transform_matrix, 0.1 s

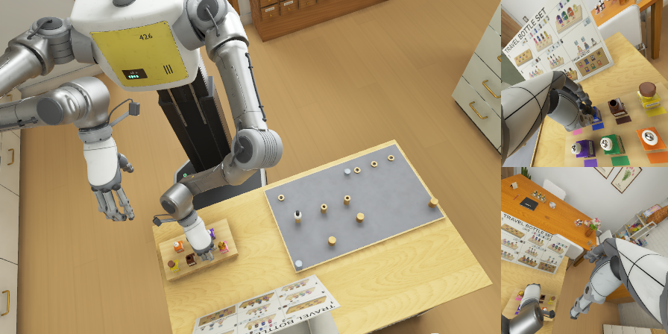R 562 9 548, 0 0 -100, 100 0 0, 104, tips 9 -10 133, 25 112 135, 7 113 135, -11 113 131. L 571 73 88, 0 0 -100, -87 -50 0, 17, tips 16 -33 134, 27 -67 136, 7 -66 135, -11 -43 68. Base. Camera 951 365 1253, -51 -9 -86, 5 99 -13
right matrix: 0.000 1.000 -0.002 0.562 1.000 0.000 0.000 0.009 0.000 -0.002 -1.000 0.548; gripper: 0.104; thumb: 0.009 -0.010 0.133; index: 0.025 0.112 0.135; middle: 0.007 0.113 0.135; ring: -0.011 0.113 0.131
left matrix: 0.499 -0.867 0.002 0.571 -0.867 -0.499 0.003 0.073 -0.002 -0.003 -1.000 0.088; gripper: 0.017; thumb: 0.016 -0.033 0.134; index: 0.027 -0.067 0.136; middle: 0.007 -0.066 0.135; ring: -0.011 -0.043 0.068
base: 0.000 0.000 0.000

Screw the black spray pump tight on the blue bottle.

right matrix: 0.000 1.000 -0.002 0.562 1.000 0.000 -0.002 0.010 -0.002 -0.002 -1.000 0.548
left matrix: 0.025 -1.000 0.006 0.572 -1.000 -0.025 -0.006 0.074 0.006 -0.006 -1.000 0.087; gripper: 0.001; thumb: 0.017 -0.049 0.129; index: 0.024 -0.056 0.132; middle: 0.006 -0.061 0.133; ring: -0.011 -0.043 0.065
